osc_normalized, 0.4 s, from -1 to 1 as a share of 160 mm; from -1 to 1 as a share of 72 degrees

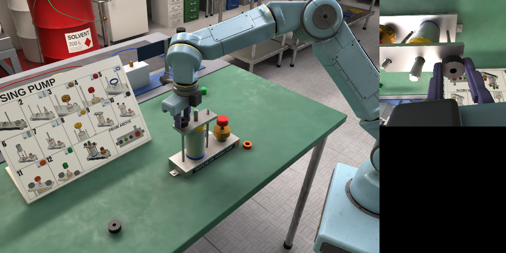R 599 178 181, 0 0 -100, 14 99 0, 29. Base. Camera 241 816 693, 38 -71 -59, -88 -48 0

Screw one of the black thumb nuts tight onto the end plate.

[-0.032, 0.018, -0.001, 0.000, -0.001, -0.284, 0.47, 0.000, 0.000, 0.000]
